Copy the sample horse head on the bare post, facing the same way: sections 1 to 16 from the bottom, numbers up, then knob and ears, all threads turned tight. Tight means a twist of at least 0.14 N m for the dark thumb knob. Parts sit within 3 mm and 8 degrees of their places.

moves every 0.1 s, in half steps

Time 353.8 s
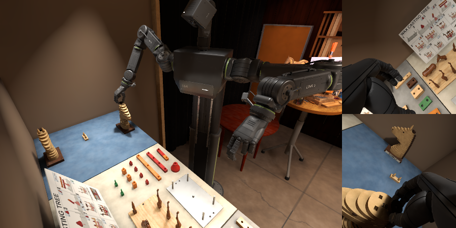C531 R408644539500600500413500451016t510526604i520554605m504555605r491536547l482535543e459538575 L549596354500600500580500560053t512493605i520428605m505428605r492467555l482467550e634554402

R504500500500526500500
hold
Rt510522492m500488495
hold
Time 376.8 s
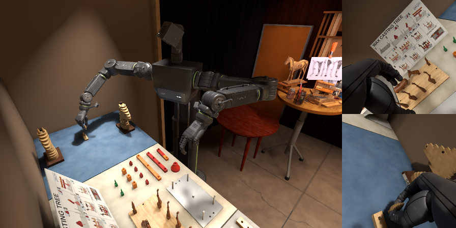C531 R351671507500600500478500402002t512529604i513550605m506538553r492534547l482535543e392593580 L516620388500600500580500560053t512493605i520428605m505428605r492467555l482467550e602579435

R598350540499434498500e550428576
R609354545499426498500e555438572
R619366549499418498500r500501500e554454564
R628378554499410498500e552464556
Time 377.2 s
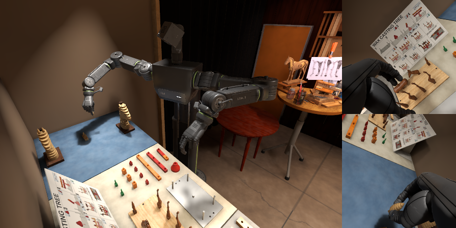C531 R368648514499600500518500402002t512529604i513550605m506538553r492535547l482535543e400582592 L516620388500600500580500560053t512493605i520428605m505428605r492467555l482467550e602579435

R641406559501402497500
R652436565500394496500
R659464566500388496500
R657482567500388496500
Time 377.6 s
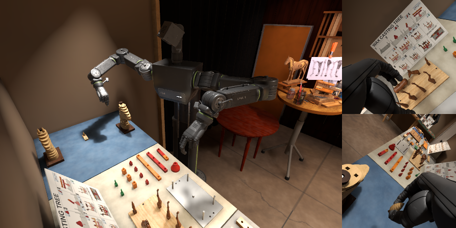C531 R392638524498600500569501428002t512529604i513550605m506538553r492536547l482535543e409577600 L516620388500600500580500560053t512493605i520428605m505428605r492467555l482467550e602579435

R639494560500402496500
R613498549500420496500e516478506
R573498532501448497500e508476499
hold
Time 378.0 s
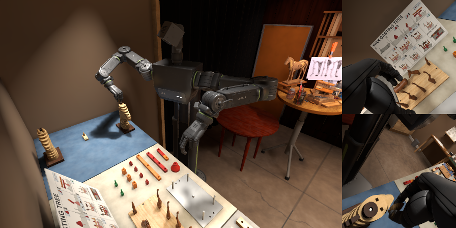C531 R409638531499600499593501462002t512529604i513550605m506538553r492536547l482535543e413574603 L517620387500600500580500560053t512493605i520428605m505428605r492467555l482467550e602579435

R514498507501490497500
hold
hold
hold
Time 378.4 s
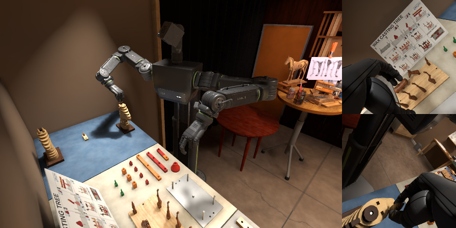C531 R409638532500600500593500464002t512529604i513550605m506538553r492536547l482535543e413573603 L516620387500600500580500560053t512493605i520428605m505428605r492467555l482467550e602579435

R503508503500498496500
R503518503499496494500e489496490
R503524503e488492488
R502522504e490488487
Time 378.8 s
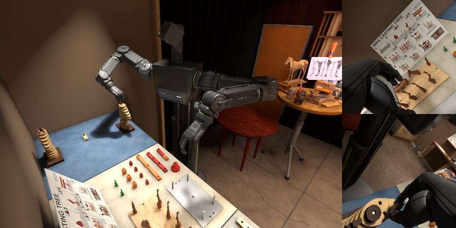C531 R410640532503600500594497466002t512529604i513550605m506538553r492536547l482535543e411573601 L516620387500600500580500560053t512493605i520428605m505428605r492467555l482467550e602579435

R502514504
hold
R503502503
hold
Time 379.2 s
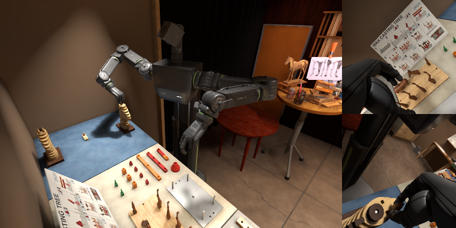C531 R410642532503600500594497466002t512529604i513550605m506538553r492536547l482535543e411572601 L516620388500600500580500560053t512493605i520428605m505428605r492467555l482467550e602579435

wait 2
R501500502
R501502502
R501504502501500497500
R501504502
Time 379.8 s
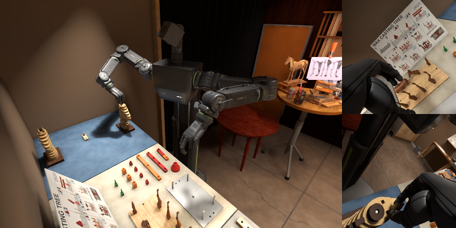C531 R410642532504600500594497466002t512529604i513550605m506538553r492536547l482535543e410572600 L517620387500600500580500560053t512493605i520428605m505428605r492467555l482467550e602579435

R500504500
R501504502
R501504502
R501504502
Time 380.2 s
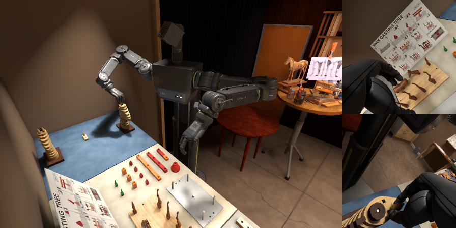C531 R410643532504600500594496466002t512529604i513550605m506538553r492536547l482535543e410572600 L516620387500600500580500560053t512493605i520428605m505428605r492467555l482467550e602579435

R501504502
R501506502
R501506502
R501508502
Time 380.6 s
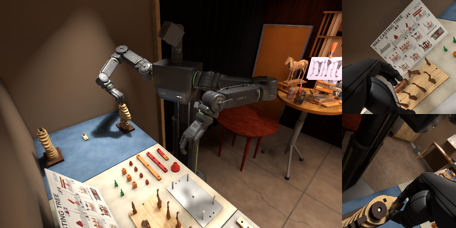C531 R410644532504600500594496466002t512529604i513550605m506538553r492536547l482535543e409572600 L516620387500600500580500560053t512493605i520428605m505428605r492467555l482467550e602579435

R501510502
R503510501
R503508501
hold
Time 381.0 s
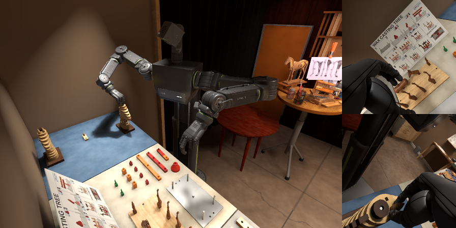C531 R410646532504600500594496466002t512529604i513550605m506538553r492536547l482535543e409573599 L516620387500600500580500560053t512493605i520428605m505428605r492467555l482467550e602579435

hold
R501500502
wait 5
Rt501506498i501494498
Rt500501500i500499500
Rt500499500i500501500
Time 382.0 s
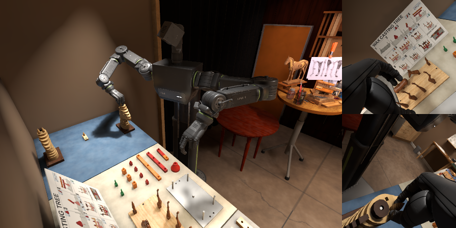C531 R410645532504600500594496466003t512529604i513551605m506538553r492536547l482535543e409573599 L517620387500600500580500560053t512493605i520428605m505428605r492467555l482467550e602579435

Rt500498500i500501500
Rt500497500i500502500
Rt500497500i500502500
Rt500495500i500503500
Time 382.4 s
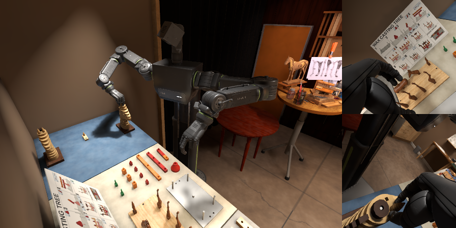C531 R410646532504600500594496466006t512527604i513553605m506538553r492536547l482535543e409573599 L517620387500600500580500560053t512493605i520428605m505428605r492467555l482467550e602579435

Rt500495500
R502498504t500495500i500501499
hold
hold
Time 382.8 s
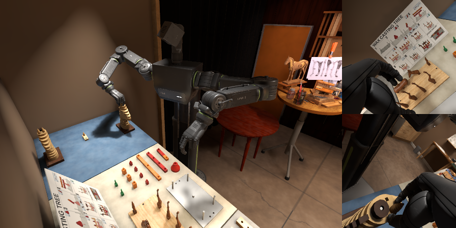C531 R410645532504600500594496466011t512522604i513555604m506538553r492536547l482535543e409573599 L516620387500600500580500560053t512493605i520428605m505428605r492467555l482467550e602579435

Ri500500501m500499502r500500501l500500501
Ri499501501m500499505r500497503l500498504
Rt500500501m500498506r500499505l500499503
Ri500501500r500499503l501498504
